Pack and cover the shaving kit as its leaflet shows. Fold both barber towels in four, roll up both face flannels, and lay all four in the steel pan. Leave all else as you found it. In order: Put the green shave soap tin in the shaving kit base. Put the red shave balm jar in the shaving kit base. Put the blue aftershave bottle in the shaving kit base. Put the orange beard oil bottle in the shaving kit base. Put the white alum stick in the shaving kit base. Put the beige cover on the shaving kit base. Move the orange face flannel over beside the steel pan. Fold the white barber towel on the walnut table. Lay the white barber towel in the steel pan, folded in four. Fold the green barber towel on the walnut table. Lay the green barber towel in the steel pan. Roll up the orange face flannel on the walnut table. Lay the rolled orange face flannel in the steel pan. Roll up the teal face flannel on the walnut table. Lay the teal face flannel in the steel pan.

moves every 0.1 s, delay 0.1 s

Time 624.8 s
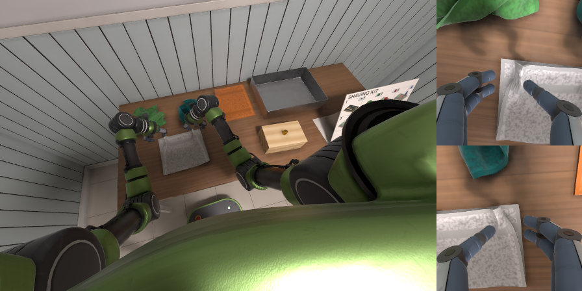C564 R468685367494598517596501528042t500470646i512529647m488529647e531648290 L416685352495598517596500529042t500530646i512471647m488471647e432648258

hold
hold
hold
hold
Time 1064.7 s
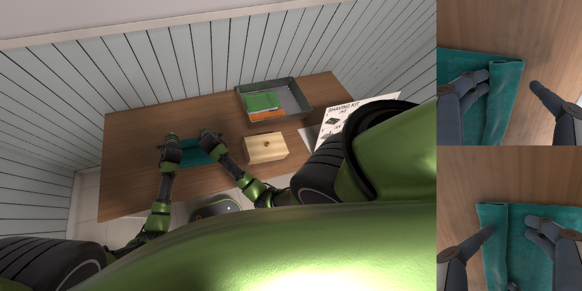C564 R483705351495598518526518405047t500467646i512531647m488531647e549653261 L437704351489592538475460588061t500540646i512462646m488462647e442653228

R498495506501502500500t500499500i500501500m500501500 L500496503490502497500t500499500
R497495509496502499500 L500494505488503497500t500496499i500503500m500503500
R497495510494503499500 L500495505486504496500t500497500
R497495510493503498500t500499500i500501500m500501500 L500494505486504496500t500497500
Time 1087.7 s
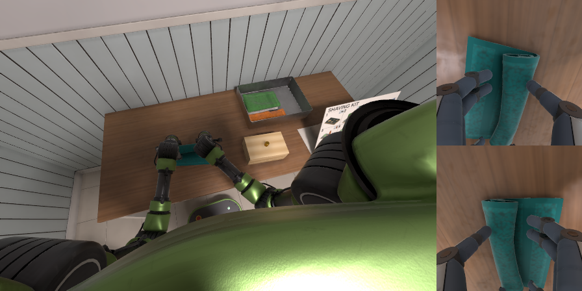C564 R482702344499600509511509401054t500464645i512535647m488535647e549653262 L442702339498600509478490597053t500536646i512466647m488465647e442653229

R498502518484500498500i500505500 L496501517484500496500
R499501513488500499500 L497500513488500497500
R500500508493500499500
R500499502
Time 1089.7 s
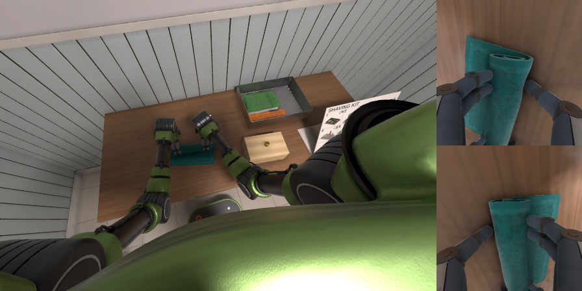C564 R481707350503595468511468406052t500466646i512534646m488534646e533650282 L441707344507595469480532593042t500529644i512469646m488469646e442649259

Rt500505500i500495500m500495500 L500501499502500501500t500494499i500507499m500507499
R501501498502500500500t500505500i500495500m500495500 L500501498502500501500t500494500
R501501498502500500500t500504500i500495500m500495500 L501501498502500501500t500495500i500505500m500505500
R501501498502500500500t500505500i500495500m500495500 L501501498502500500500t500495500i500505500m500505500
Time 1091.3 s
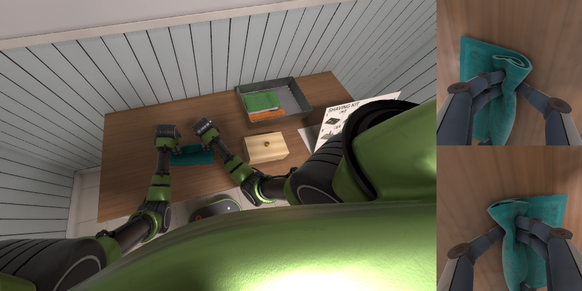C564 R481707349502598479511479403011t500487643i512516645m488516645e536652277 L441708344504598479479521595011t500513643i512485645m488485645e442651252

Rm500497500 Li500503499
Rt500503500 Li500504499m500504499
Li500503499m500503499
Ri500497500m500497499 Lt500499500i500502500m500502500
Rt500501500 Lt500500501i500501500m500501500
R500499499502500500500t500499501i500499501m500499500 L500499499502500500500t500502501i500500501m500500501
R500498499505500500500t500498501 L501498499505501501500
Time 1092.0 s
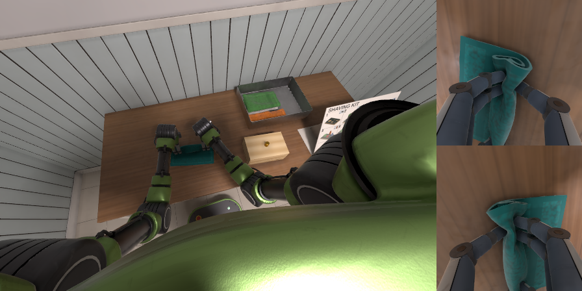C564 R481707349502598480511480403010t500488643i512515646m488515646e536652276 L441708344504598480479520596012t500514644i512485646m488485646e442651251

R501497498508500501500 L501497498508501502500
R501496497510500501500t500499501i500499500m500499500 L501496497510502502500
R501495496512500501500t500499501i500501500 L501495496512502502500
R501495494514500502500m500500501 L501495494513502502500t500500501
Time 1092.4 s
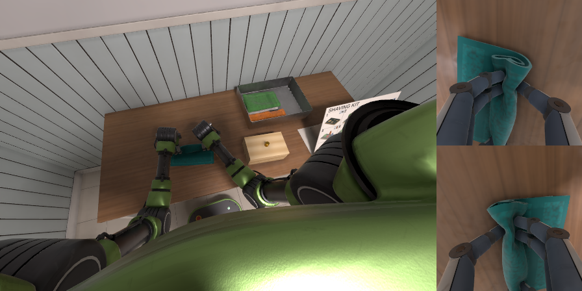C564 R481707349501599487511487401012t500486645i512515646m488515646e538652274 L441707343502599488480513597014t500515645i512485647m488485647e442651248

R501495493515501502500 L501495493515503503500i500500499m500500499
R501495492516501502500t500499500 L501495492515503503500t500501501i500499500m500499500
R501495492516501502500t500497500m500501500 L502495491516503503500t500502500i500498500
R501496492516501502500 L502495491516503503500
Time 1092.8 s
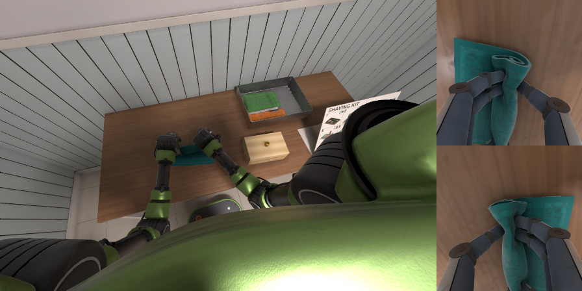C564 R481705347499600505510506401015t500484645i512516646m488516647e544653266 L441705342499600505483495598016t500517646i512484646m488484646e442653235

R501496491517501502500 L502496491517503503500m500499500
R501498489518501502500 L501497490518503503500
R501498487519501502500 L501498488520503502500
R501498487520501502500 L501499486520503502500
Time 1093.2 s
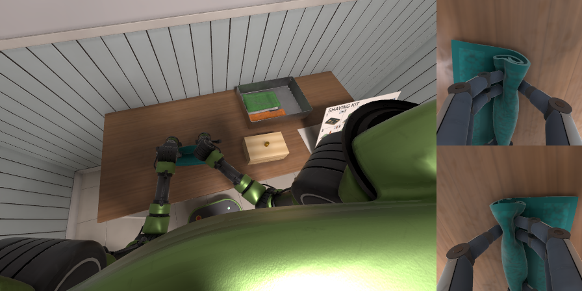C564 R481704345498597524509524403017t500482645i512516646m488517647e551653260 L441704340496597524486476596018t500518645i512483646m488483646e442653223

R501498486521501502500 L501498486521503502500
R501498487521501502500 L501498486521503503500
R501499487521500502500 L501498487521503503500
R501499487520500502500 L501498487521503503500
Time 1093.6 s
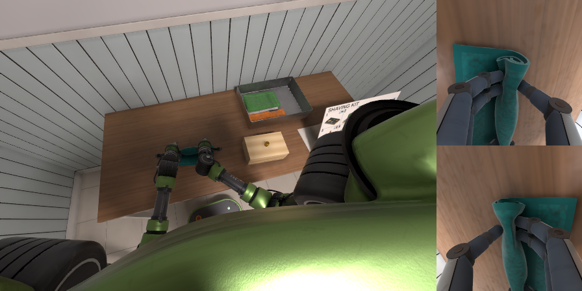C564 R481704342496589545507545411017t500482645i512516646m488517647e558652257 L441704336495589545490455589018t500518645i512483646m488483646e441651210

R501500487518500502500 L501499487519503502500
R501500488514500501500 L502501487515503501500
R501502489511500501500 L503503488510502501500
R501503489508500501500 L503505488507502501500
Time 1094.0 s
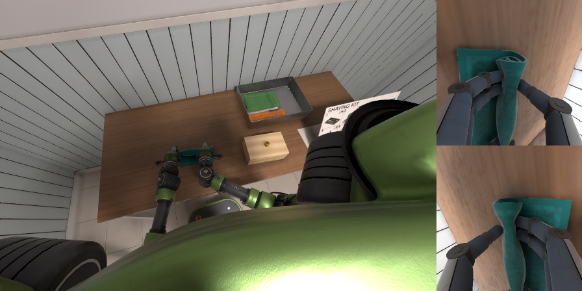C564 R482704339495581559506559419017t500482645i512516646m488517647e562652256 L441703334494580559493440580018t500518645i512483646m488483646e440649203

R501504489507500501500i500501500 L502505489506501501500
R501504489507500501500 L502504489506501500500
R501503491506500500500 L502503491506500500500
R501503494
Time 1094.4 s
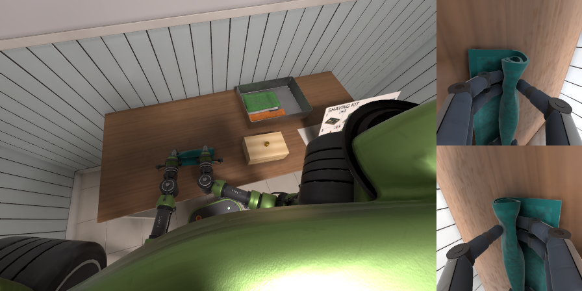C564 R482705336495576565506565424018t500482645i512517646m488517647e564652257 L441705330494576564494435576018t500518645i512483646m488483646e440648199

hold
L501499499
hold
hold
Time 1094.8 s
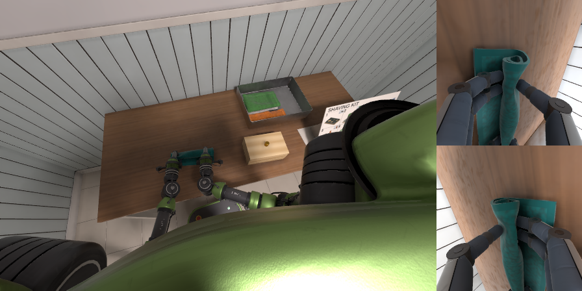C564 R482705335495574567506567426018t500482645i512517646m488517647e564652257 L442705329494575566494433574018t500518645i512483646m488483646e439648198

R500499499
hold
R500499498499500500500t500499500m500501500 L499499499499500500500t500501500i500499500m500499500
R501499498496500500500 L499499498497499500500
R501500497494499500500t500498500i500501500 L500499497494498499500i500498500m500498500
R501499496492499500500t500499500m500501500 L501499497493498499500t500501500i500499500m500499500
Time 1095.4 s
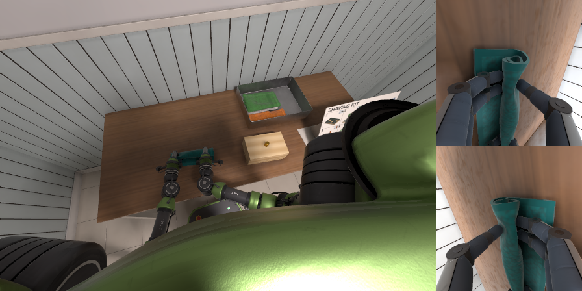C564 R482705335495576565506565425019t500481645i512517646m488518647e564652257 L442705329494576565493435575019t500519646i512482647m488482647e439648198

R501499496491499499500t500499500i500502500m500501500 L502499496491498499500t500501500i500499500m500499500
R501499496491499499500t500499500 L502499496491498499500t500501500i500499500m500499500
R500499496491499499500i500502500m500502500 L502500495490498499500t500502500
R500499495491499499500t500499500 L502500495490498499500t500501500i500499500m500499500
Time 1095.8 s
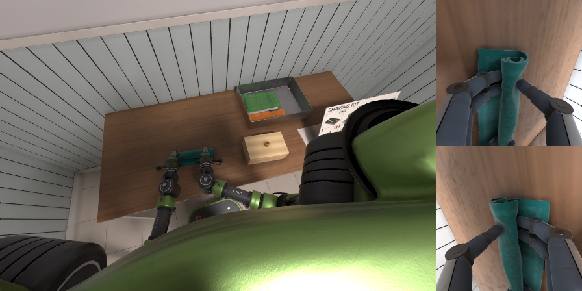C564 R482705334495581559507559420021t500480645i512519646m488518647e565651257 L442705328493580559491440580021t500520646i512481647m488481647e439648198

R500499495490499499500t500498500i500502500m500502500 L502500494490498499500t500502500i500498500m500498500
R501500494489499499500 L502501494489498499500
R501500494488499499500t500497500i500502500m500502500 L502501493488498498500t500502500i500497500m500497500
R501500493488499499500t500498500 L502501493487498498500i500498500m500498500
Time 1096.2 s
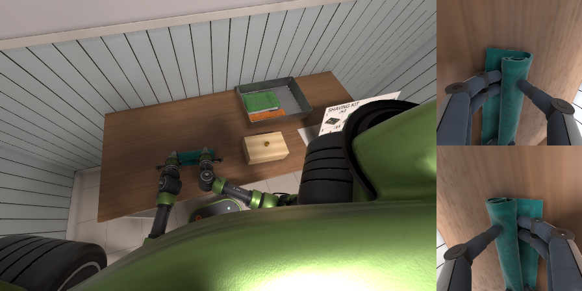C564 R482705332495587548509549413025t500478645i512521646m488521647e564651256 L442705326493587549488451586025t500522646i512479647m488480647e439648200

R501500493488499499500t500498500i500502500m500503500 L502500492487497498500t500502500i500498500m500497500
R501500493488499499500 L501500492487497498500t500502500
R500500492488499499500t500498500i500502500m500503500 L501500492488497498500t500503500i500498500m500498500
R500499492489499499500i500502500 L501500492489498498500t500502500i500498500
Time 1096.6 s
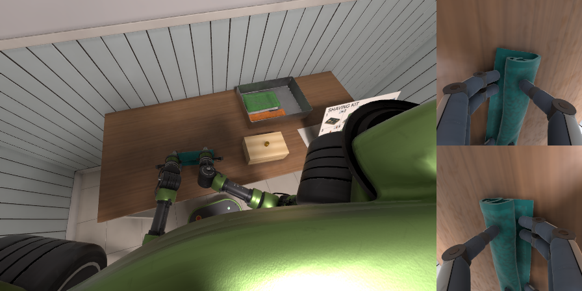C564 R482706329496593537510537408030t500476646i512523647m488523647e563652255 L442706324494593536484463592030t500524646i512477647m488477647e439649203

R500499491491499499500t500498500i500503500m500502500 L501499492491499498500t500502500i500497500m500498500
R501499491492499499500t500498500i500502500 L501499492492499498500
R501499491493499499500t500498500i500502500m500502500 L501499491493499499500t500502500i500498500m500497500
R501500491493499499500 L501499491493499499500m500498500
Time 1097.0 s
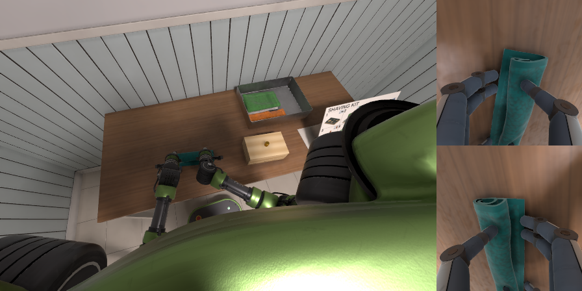C564 R482706327496596528511528405034t500474646i512525647m488525647e563652255 L442706321495596527482472594034t500526646i512475647m488475647e439650204

R501500492494499499500i500501500 L501499492494499499500i500499500
hold
hold
hold
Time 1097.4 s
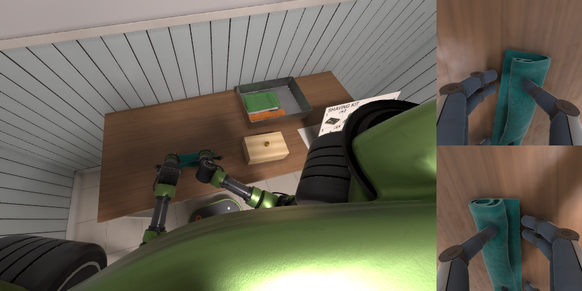C564 R483706324497598521513521403037t500472646i512526647m488527647e562652255 L443706319496598521481479596038t500528646i512474647m488473647e439650205

R501499499499500500500
hold
hold
Lt500500499
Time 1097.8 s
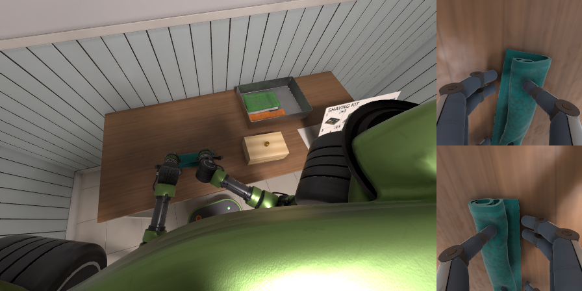C564 R483706324497598520513520403037t500472646i512526647m488527647e562652255 L443706319496598520481479596038t500528646i512474647m488473647e439650205

R500499499501500500500t500499500i500501500 L500499499501500500500i500499500
R500495499504500500500 L500495499504500501500
R501492499508500501500m500501499 L500491498507500502500t500501500m500499500
R501489498510500501500i500501500 L501488498510500502500
